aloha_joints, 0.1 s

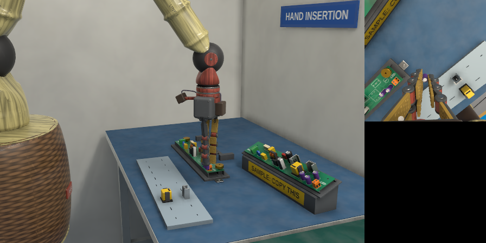R joints -1 22 34 90 -1 34 30, 589 10 96, -1 -1 -100, -46 -89 2, 11. Torso joints 266. Base. Camera 450 -993 466, 7 97 -25, 100 -7 -2
[-0.022, 0.379, 0.595, 1.575, -0.024, 0.597, 0.523, 0.08, 0.266, 0.000, 0.000, 0.000]

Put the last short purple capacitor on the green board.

[-0.120, 0.416, 0.565, 1.519, -0.003, 0.650, 0.594, 0.05, 0.266, 0.000, 0.000, 0.000]
